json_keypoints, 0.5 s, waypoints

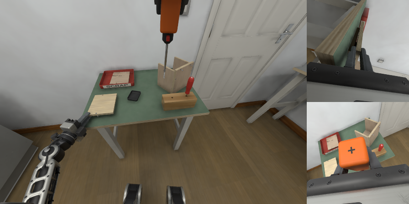R 450 -19 460, 76 -2 -65, -3 -100 0, 42. L 437 373 27, 99 -13 -11, 11 -1 99, 12. Base. Head 3 46. Camera 121 4 476, 70 3 -72, 5 -100 0
{"right": {"points": [358.7, -16.6, 538.5, 450.9, 11.5, 460.6, 448.8, -50.2, 460.4]}, "left": {"points": [318.6, 388.8, 39.6, 438.6, 373.3, 42.9, 435.2, 373.5, 10.8]}, "base": [0.0, 0.0, 0.000], "head": [0.049, 0.798]}

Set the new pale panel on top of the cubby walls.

{"right": {"points": [358.1, -16.8, 539.5, 450.1, 6.3, 461.6, 448.4, -45.4, 461.4]}, "left": {"points": [315.9, 388.4, 22.0, 435.1, 373.7, 31.5, 435.0, 373.8, 11.5]}}
